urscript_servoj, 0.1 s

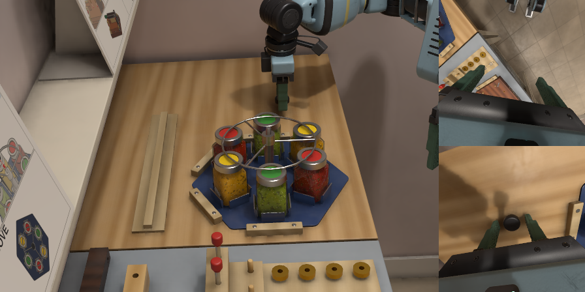R joints -49 52 81 116 83 -95 31, 182 -625 28, 0 0 -100, 68 74 -1, 54. L joints 143 7 -85 88 -65 98 -97, 431 -32 252, 0 0 -100, 0 100 0, 110. Torso joints 390. Base. Camera 1119 285 805, -52 -64 -57, -74 66 -6
servoj([-0.8483, 0.9005, 1.4130, 2.0265, 1.4480, -1.6571, 0.5353]) # right
rq_move(130) # right
servoj([2.4992, 0.1302, -1.4902, 1.5365, -1.1404, 1.7120, -1.6847]) # left
rq_move(0) # left
set_torso([0.390])
set_base([0.000, 0.000, 0.0000])

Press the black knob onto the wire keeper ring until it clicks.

servoj([-0.8477, 0.9003, 1.4095, 2.0256, 1.4464, -1.6545, 0.5346]) # right
set_base([0.000, 0.000, 0.0003])
